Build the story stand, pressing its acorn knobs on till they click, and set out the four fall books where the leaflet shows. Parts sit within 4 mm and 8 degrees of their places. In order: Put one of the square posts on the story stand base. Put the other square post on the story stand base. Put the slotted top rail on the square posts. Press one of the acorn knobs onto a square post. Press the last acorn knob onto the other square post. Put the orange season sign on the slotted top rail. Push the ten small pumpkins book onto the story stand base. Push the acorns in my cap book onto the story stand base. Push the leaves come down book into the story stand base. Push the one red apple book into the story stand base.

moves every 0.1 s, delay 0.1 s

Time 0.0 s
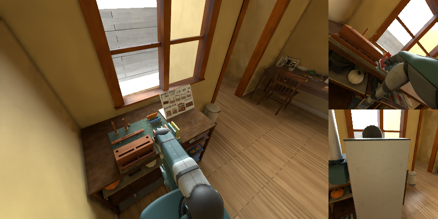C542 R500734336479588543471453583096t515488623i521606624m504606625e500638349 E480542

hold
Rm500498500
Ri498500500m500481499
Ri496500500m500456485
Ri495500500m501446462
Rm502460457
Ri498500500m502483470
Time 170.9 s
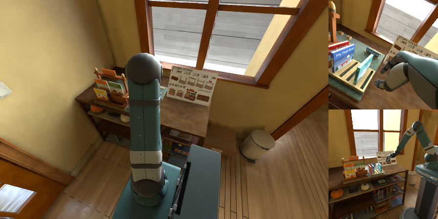C547 R480660418474594523534486593012t515528624i516565625m506543574e488545326 E430547

hold
hold
hold
R495500504500496497500
R489500509500492494500
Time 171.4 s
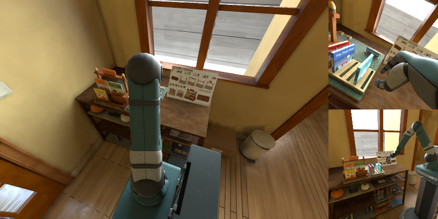C547 R480660418474594523534486593012t515528624i516565625m506543574e488545326 E430547

R479501516501485489500
R471502522502479484500
R463502528503474480500i499500500
R459502530504472478500
R456502531505471477500
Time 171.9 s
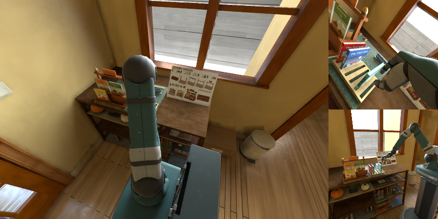C547 R468661429493598520497479598012t515528624i515565625m506543574e483549332 E430547

R456502531506471477500
R456503530507472477500
R456504530507472477500
R456504530508473477500
R457504529508473477500
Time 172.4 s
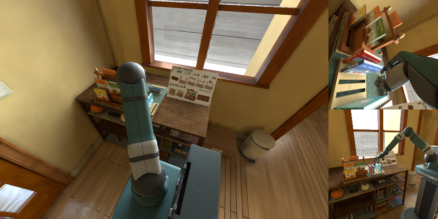C547 R448663445520592534442483580012t515528624i515566625m506543574e474558341 E430547

R460503527508476479500
R465503523508479481500
R474502517507484486500
R483502510505490491500
R492500505
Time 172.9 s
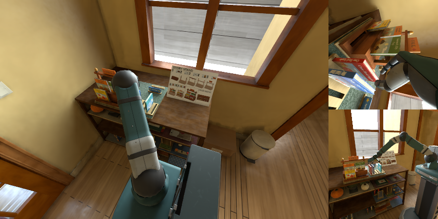C547 R432664458532578554415499552012t515528624i515566625m506543574e465569348 E430547

R496500501501499499500
hold
R499500500500500500500
hold
hold
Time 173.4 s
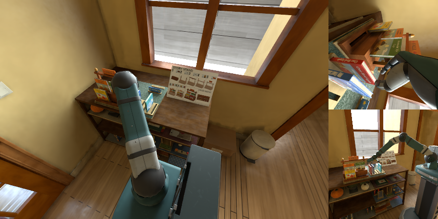C547 R430664459532576556413500550012t515528624i515566625m506543574e464571349 E430547

R500506499
R500513499
R501520499
R501522500
R500520500
